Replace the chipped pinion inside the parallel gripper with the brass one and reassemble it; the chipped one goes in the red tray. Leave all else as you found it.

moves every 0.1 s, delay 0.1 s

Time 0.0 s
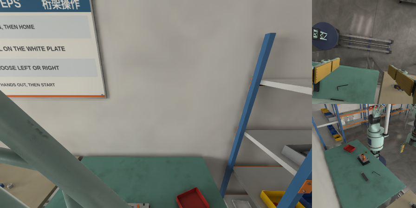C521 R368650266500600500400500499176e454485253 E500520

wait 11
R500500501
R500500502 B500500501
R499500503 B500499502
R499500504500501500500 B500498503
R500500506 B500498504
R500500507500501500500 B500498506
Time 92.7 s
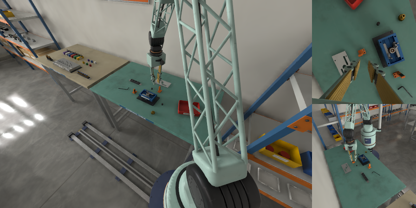C548 R497646445500600502409501458033e518477361 E479548

R481485469498519501500
R482484469498518501500
R481485470498518500500
R481485470498518500500
R482492472498518500500
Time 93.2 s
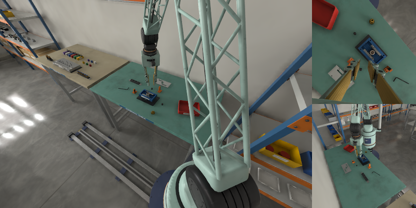C548 R487637428501600501400501492033e514468347 E479548

R485501476499516501500
R491524485499509501500
R496541493
R499545499
R500533500
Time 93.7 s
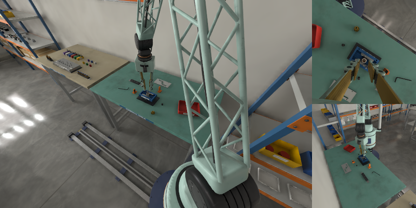C549 R482648419501600500401501510033e509473351 E479548

R501516500
R500506500
hold
hold
hold
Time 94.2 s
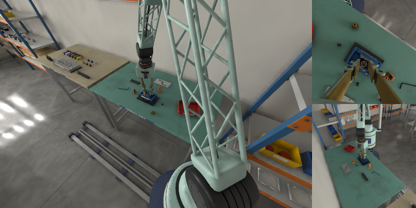C548 R482654419500600500400500510033e508475354 E479548

R500500500500500500485
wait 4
R500500500500500500495
hold
hold
R500485500
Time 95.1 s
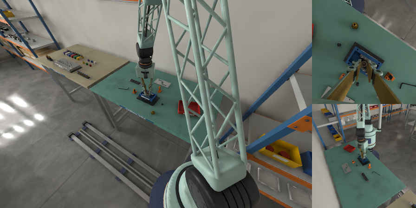C548 R482654419500600500400500510022e508475354 E479548

R498472500
R485471500
R470484501
R459499501
R454509501
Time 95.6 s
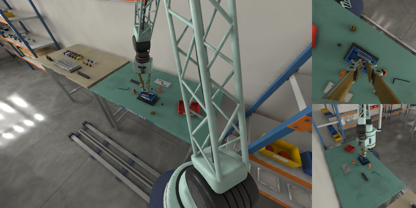C548 R473644419500600500400500510022e504472348 E479548

R452517501
R452517500
R452516500
R453517501
R461525500
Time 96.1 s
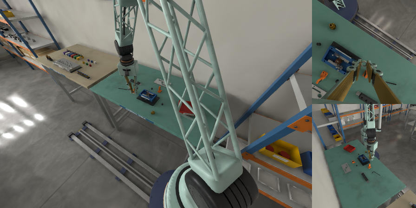C548 R448652419502600500401502510022e487482352 E479548

R472532500
R485531500
R495524500
R501513500
R501505500500500501512
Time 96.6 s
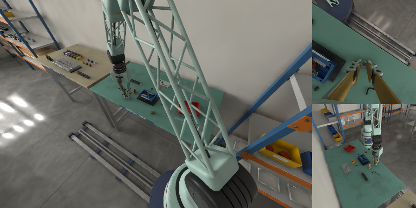C548 R438666419501600500400501510022e479490357 E479548

hold
hold
hold
hold
hold
R504484500500500500493
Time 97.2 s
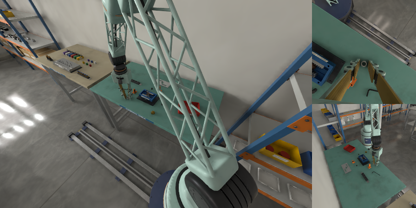C548 R438666419500600500400500510034e479490357 E479548

R509469500
R524462499500501500500
R537468500500502500500
R547471500500503500500
R549472499499503500500
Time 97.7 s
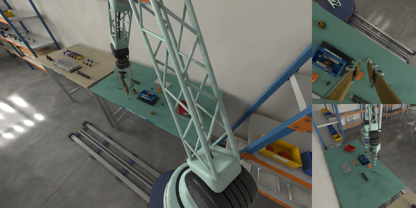C548 R447653419500600501401500511027e489480351 E479548

R549474499
R550474500499502498500
R549477500499503498500
R546486500
R532513500499501498500
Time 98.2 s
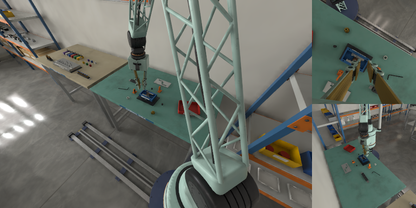C548 R473639419499600501401498516027e508468345 E479548

R514538500
R503547501
R501536500
R500518499
hold
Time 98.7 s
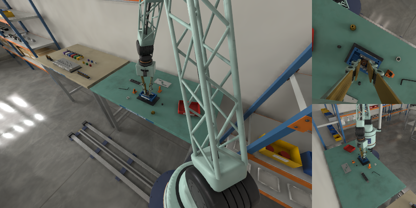C548 R482654419500600499401500517027e508475354 E479548

hold
hold
hold
R500500500500500500484
hold
hold
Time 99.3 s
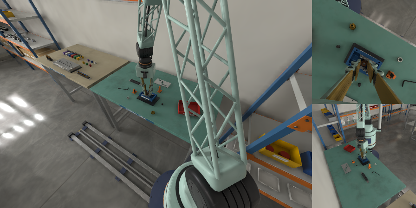C548 R482654419500600500401500517027e508475354 E479548

hold
R500500500500499500500
R500500500500493500500
R500501500500487500494
R500501500500489500500
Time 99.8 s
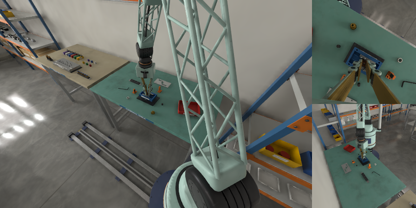C548 R482654419500600500400500510015e508475354 E479548

hold
hold
R500485500
R501469500
R507457497
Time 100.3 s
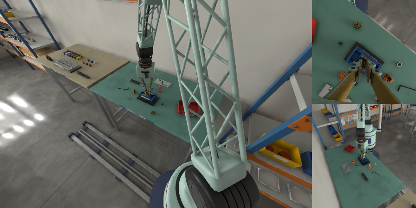C549 R482653419500600500400500503015e508474352 E479548

R516461494
R531477488500501500500
R543495484499502500500
R549506482
R549506481499501499500
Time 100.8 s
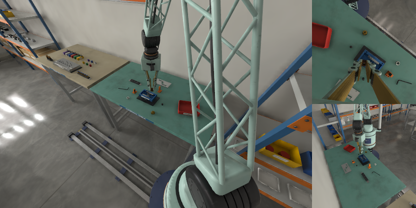C548 R496638414499600501400499504015e522463341 E479548

R549506481500501498500
R550507481499502498500
R549506481
R549507481499501498500
R549506481
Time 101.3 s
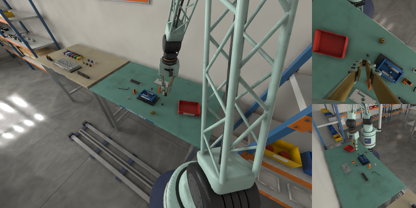C548 R520641405498600500400498506015e533460338 E479548

R550506481500502498500
R550506481
R549507481499501498500
R548507481498501497500
R546508482499502497500
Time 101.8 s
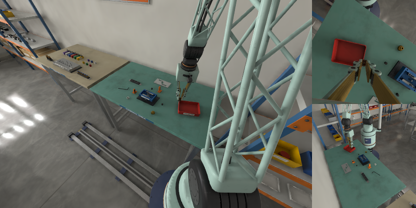C548 R549645394498600501400498509015e550458335 E479548

R536513486
R523516491
R510512496
hold
hold
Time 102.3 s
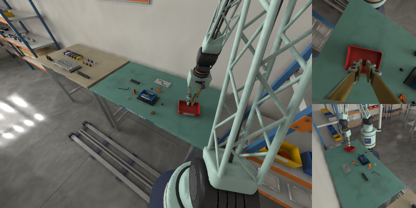C548 R563651389499600500401499510015e557460338 E479548

hold
hold
R501514499
R502526498
R502529499
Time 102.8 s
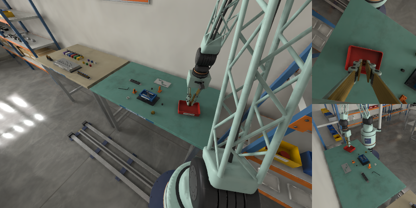C548 R563655389500600500401500510015e557463344 E479548

R501521498
R500512499
R500504499500500500512
hold
hold
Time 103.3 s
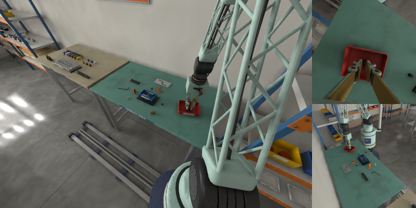C548 R563662389500600500401500510016e558467349 E479548

hold
hold
hold
R496486500500500500508
R491474499
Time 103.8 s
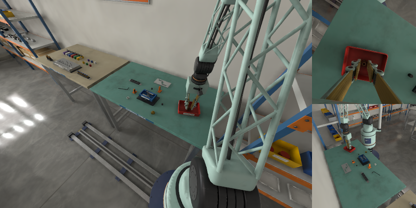C549 R563661388500600500401500510035e557465347 E479548

R475475496
R459487495
R450495494
R449497493
R449499494
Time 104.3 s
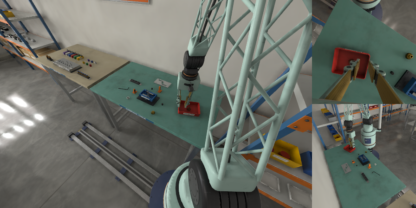C548 R543653386502600500401502510035e543460339 E479548

R447498493
R448498493
R448499493
R448499494
R448499494
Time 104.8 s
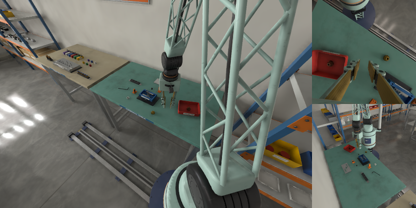C548 R518652382502600501401502510035e529459336 E479548

R449499493
R452502494
R464510495
R479517497
R491513499
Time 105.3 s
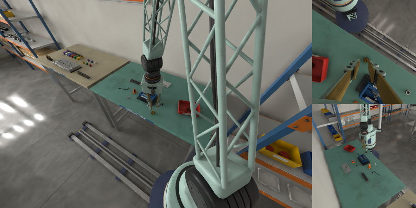C548 R495655379502600500401502510035e512462336 E479548

hold
hold
hold
R500503500500496501492
R500506500500492500500
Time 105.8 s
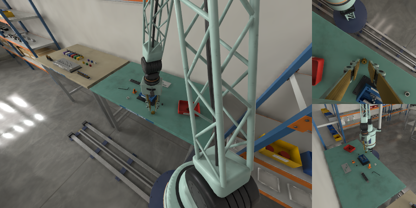C548 R494656379500600500400500510035e512463337 E479548

R500508500500489500500
R499509500500488500500
R500512500500492500500
R500515499500497500500
R500511499
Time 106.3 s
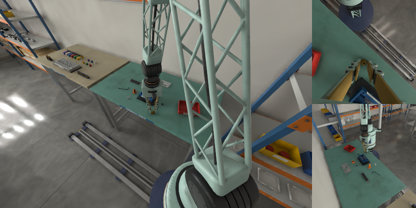C548 R494663379500600500400500493027e509467343 E479548

hold
hold
hold
hold
R500500501500499500484
hold
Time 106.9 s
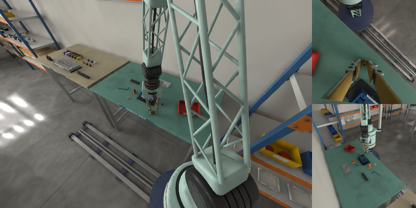C548 R494664379500600500400500493027e509467344 E479548

R500500500
hold
hold
hold
R500499500500500500494
hold
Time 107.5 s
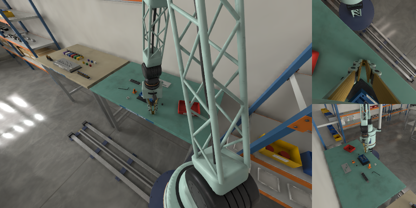C548 R494664379500600500400500492015e509467343 E479548

hold
hold
R500483500
R499466503500501500500
R496460515500502500500
R492467532500504500500
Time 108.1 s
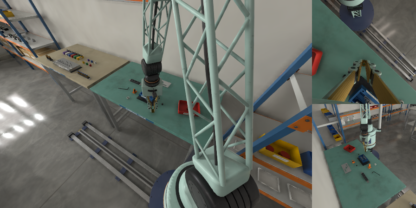C548 R493656379500600500400500492015e512463338 E479548

R489475545499505500500
R488482552500506500500
R487487555501506500500
R487488555501506500500
R487489555502506500500
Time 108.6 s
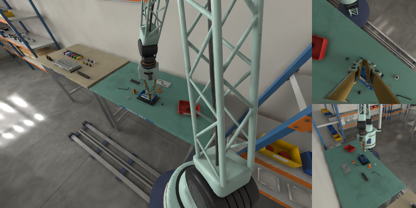C548 R487642404501600498400501503015e513465341 E479548

R488494551502506501500
R491507535502504501500
R495520519503502501500
R498518507
R500507501
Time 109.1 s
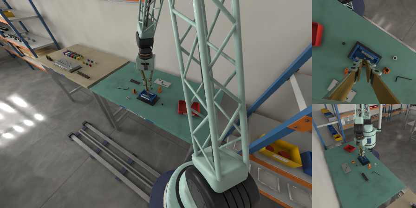C548 R482645423500600499401500510015e510472351 E479548

R500501499501500500500
hold
hold
R499493495
R498488490
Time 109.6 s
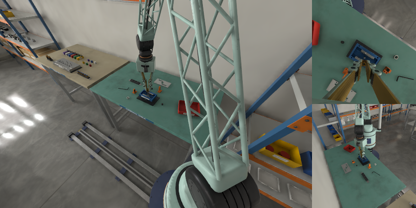C548 R482645423500600500401500510015e510471350 E479548

R499499489
R499518492
R500524497
R500517499
R500508500
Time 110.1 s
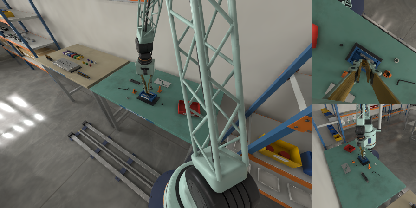C548 R482649419500600500401500510015e509473352 E479548

R500503500
hold
hold
R500506500
R500512500
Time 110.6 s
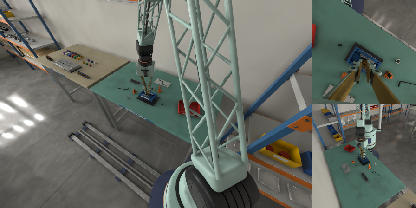C548 R482651419500600500401500510015e508474352 E479548

R500511500
hold
hold
hold
R500500500500500500512
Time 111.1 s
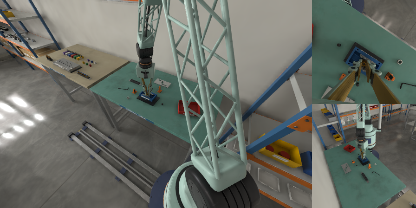C548 R482654419500600500401500510015e508475354 E479548

hold
hold
hold
hold
hold
R497487500
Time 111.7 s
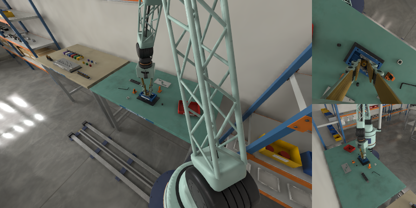C548 R482654419500600500401500510027e508475354 E479548

R492476500500500500507
R476480500
R461497501
R451508501
R451510500
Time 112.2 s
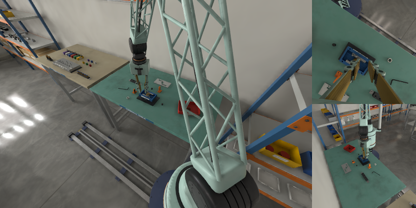C548 R470649419500600500401500510034e504473350 E479548

R452510501
R452511501
R453512501
R456515501
R469518500
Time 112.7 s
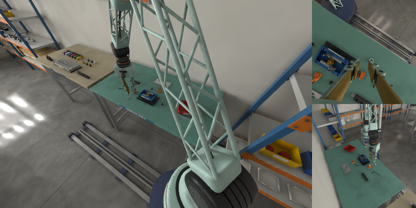C548 R442655419502600500401502510034e485483353 E479548

R483520500
R495513500
R499505500
hold
hold
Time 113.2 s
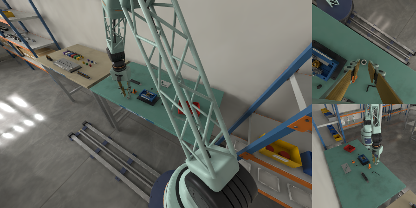C548 R438661419500600500401500510034e481487355 E479548

R500511500
R500520500
R500518500
hold
hold
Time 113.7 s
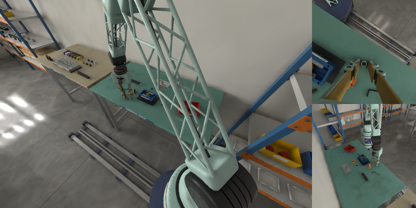C548 R438666419500600500401500510034e479490357 E479548

R500500500500500500485
hold
hold
hold
hold
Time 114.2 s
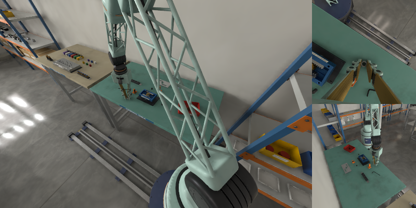C548 R438666419500600500401500510022e480490357 E479548

hold
R506487501500500500495
R515474502
R529469502
R540475503
R546478502
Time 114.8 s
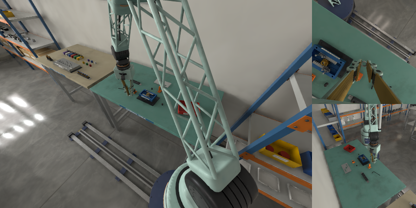C548 R447657420500600501401499510022e486484354 E479548

R546477503
R546478503
R547478503
R547481503
R544486503
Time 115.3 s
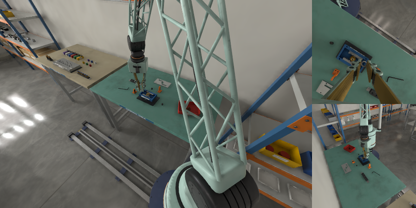C548 R471645422498600501401498510022e503473350 E479548

R530502502
R515516502
R504516501
hold
hold
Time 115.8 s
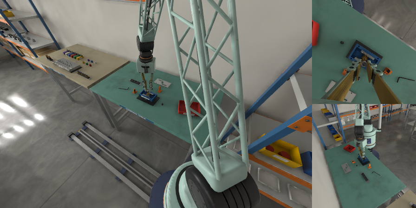C548 R482647422500600499401500510022e510472351 E479548

hold
R499493496
R499488492
R499500490
R499521493
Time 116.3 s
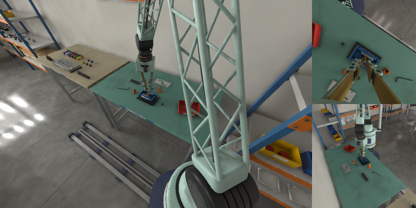C548 R482645420500600501401500510022e510470349 E479548

R499527497
R500518499
R500508500
hold
hold
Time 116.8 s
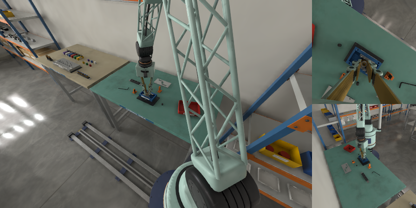C548 R482653419500600500401500510022e508474353 E479548

hold
R500503500
R500505500
R500505500
hold
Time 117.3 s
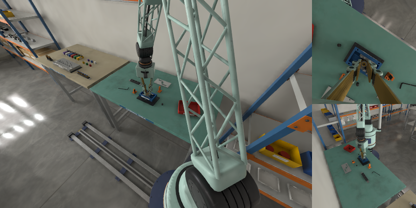C548 R482654419500600500401500510022e508475354 E479548

hold
R500500500500500500512
hold
hold
hold
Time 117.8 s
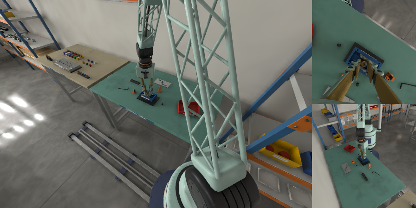C548 R482654419500600500401500510033e508475354 E479548

hold
hold
R500483500
R501468501500499500540
R505464507500495500540
R510477517500490500540
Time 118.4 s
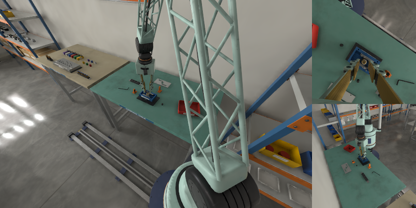C548 R482645420500600501400500509042e509471350 E479548

R515492526499485500540
R518504529499482500531
R520512533500481500500
R520512532501481500500
R520511532501481500500
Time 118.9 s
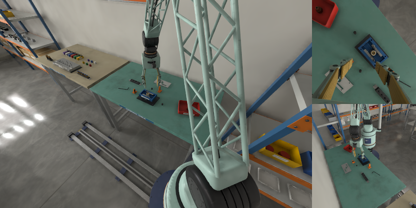C548 R490644434499600499402499479094e515474355 E479548

R520512532501481499500
R520512532502481499500
R519511532502481500500
R520511532502481500500
R520512532501481499500
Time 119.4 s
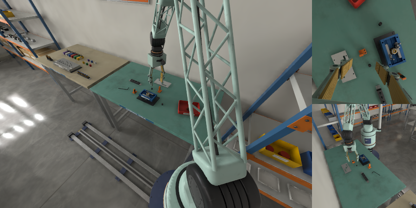C548 R502651453499600499418499443094e521485370 E479548

R520511532502481499500
R519511532502481500500
R519511530502481500500
R518513529502483500500
R513515521502487499500
